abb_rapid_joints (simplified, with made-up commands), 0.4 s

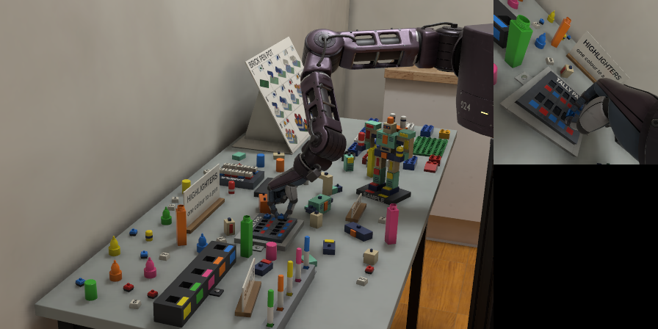R joints 93 24 -128 96 55 -76 133, 530 -136 823, 0 0 -100, 70 -71 0, 3, tips 13 27 104, 14 49 105, 5 38 53, -8 35 48, -18 34 43. Torso joints 650. Base. Camera 1263 1247 1519, -40 -85 -35, -91 42 1
MoveAbsJ [92.7,23.7,-127.5,96.5,54.9,-75.8,132.6], v10, fine, tool0;
g_MoveTo 3.3;
Set_thumb [12.7,27.4,104.1];
Set_index [13.7,48.9,105.0];
Set_middle [5.5,37.8,52.8];
Set_ring [-8.4,34.7,47.8];
Set_little [-18.2,34.4,43.4];
Set_torso [650.2];
Set_base [0.0,0.0,0.0];

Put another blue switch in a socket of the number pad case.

MoveAbsJ [91.2,23.3,-127.0,94.6,55.4,-76.2,134.2], v20, fine, tool0;
g_MoveTo 0.0;
Set_thumb [14.3,41.7,99.3];
Set_index [15.6,36.2,100.1];
Set_middle [5.4,37.3,53.4];
Set_ring [-8.5,34.4,48.4];
Set_little [-17.9,34.5,43.4];
Set_base [-0.2,0.0,0.0];
